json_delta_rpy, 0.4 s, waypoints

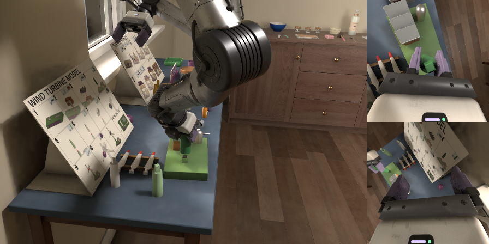R 281 -133 333, 13 75 -65, 99 -17 0, 94. L -17 51 122, -11 -63 -77, -98 18 0, 30. Base. Camera -332 881 581, 33 -84 -43, -92 -38 3

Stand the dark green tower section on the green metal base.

{"left": {"position": {"x": 0.3, "y": 1.1, "z": -11.6}, "grip": 0.22}, "base": {"forward": 0.2, "left": 0.3, "turn_left": 0.1}}
